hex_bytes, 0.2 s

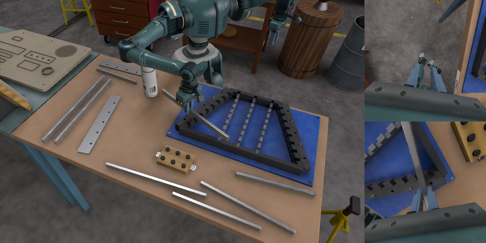R 26 820 788, -1 100 1, -72 0 -70, 12. L 472 727 1191, 0 100 1, -64 1 -77, 28. Base. Camera 936, 0 75 66, 100 0 0

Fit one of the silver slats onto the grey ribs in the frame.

9C86668027FA801705FFF800800800800800800BEA800800800
